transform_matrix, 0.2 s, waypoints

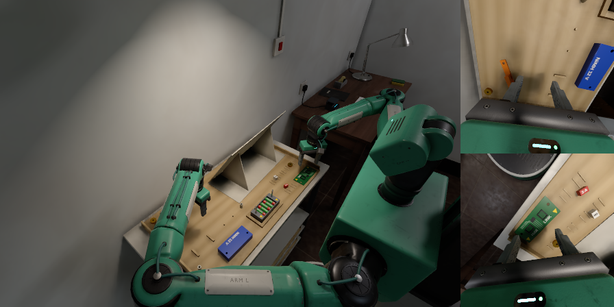R 369 -317 103, 1 1 -100, 68 74 1, 71. L 587 210 126, 0 1 -100, -100 5 0, 57. Camera 137 567 882, 47 -59 -65, -79 -62 -1
right matrix: -0.736 0.677 0.007 0.369 0.677 0.736 0.007 -0.317 0.000 0.010 -1.000 0.103; gripper: 0.071
left matrix: -0.054 -0.999 0.005 0.587 -0.999 0.054 0.005 0.210 -0.005 -0.004 -1.000 0.126; gripper: 0.057

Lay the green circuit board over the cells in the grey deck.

right matrix: -0.441 0.898 0.007 0.368 0.898 0.441 0.004 -0.314 0.000 0.008 -1.000 0.091
left matrix: -0.054 -0.999 0.006 0.587 -0.999 0.054 0.005 0.210 -0.005 -0.006 -1.000 0.126
